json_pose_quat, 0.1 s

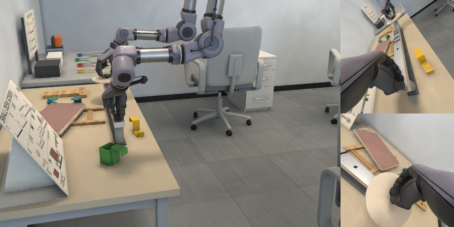R 484 -261 893, -1 2 -100, 97 22 -1, 24, tips 15 27 124, 22 66 125, 5 66 125, -12 42 56, -28 39 52. L 439 276 865, 0 0 -100, -36 93 0, 23, tips 17 -28 124, 22 -65 125, 5 -67 125, -12 -42 57, -27 -39 52. Base. Camera 452 1587 1336, -15 -93 -34, -99 16 -1
{"right": {"position": [0.484, -0.261, 0.893], "rotation": [0.012, -0.623, -0.782, -0.006], "gripper": 0.024, "thumb": [0.015, 0.027, 0.124], "index": [0.022, 0.066, 0.125], "middle": [0.005, 0.066, 0.125], "ring": [-0.012, 0.042, 0.056], "little": [-0.028, 0.039, 0.052]}, "left": {"position": [0.439, 0.276, 0.865], "rotation": [0.002, 0.184, -0.983, 0.000], "gripper": 0.023, "thumb": [0.017, -0.028, 0.124], "index": [0.022, -0.065, 0.125], "middle": [0.005, -0.067, 0.125], "ring": [-0.012, -0.042, 0.057], "little": [-0.027, -0.039, 0.052]}, "base": [0.000, 0.000, 0.000]}

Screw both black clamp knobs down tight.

{"right": {"position": [0.483, -0.263, 0.893], "rotation": [0.005, -0.791, -0.612, -0.006], "gripper": 0.010, "thumb": [0.018, 0.053, 0.114], "index": [0.021, 0.051, 0.120], "middle": [0.005, 0.053, 0.119], "little": [-0.027, 0.040, 0.051]}, "left": {"position": [0.438, 0.276, 0.865], "rotation": [0.005, 0.010, -1.000, 0.003], "gripper": 0.008, "thumb": [0.018, -0.054, 0.115], "index": [0.021, -0.051, 0.120], "middle": [0.005, -0.052, 0.119], "ring": [-0.011, -0.041, 0.057], "little": [-0.027, -0.038, 0.052]}}
